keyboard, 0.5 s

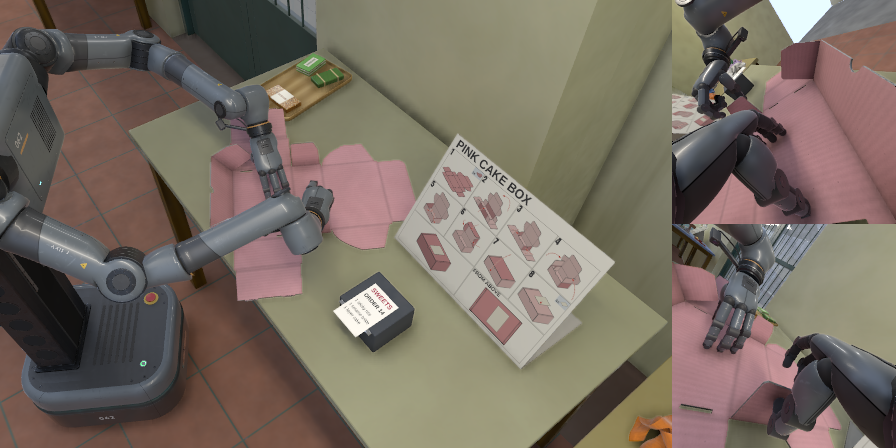R -47 1044 895, 9 91 41, 20 -42 89, 29, tips 17 15 108, 27 77 109, 6 44 75, -13 41 67. L -179 1091 1025, 4 100 -1, -37 3 93, 95, tips 17 9 122, 29 -102 124, 6 -104 124, -18 -103 121. Base. Camera 1107, 0 77 63, 100 0 0

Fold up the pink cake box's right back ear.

R> a3 f38 w59 k7 j2 x1 L> x3
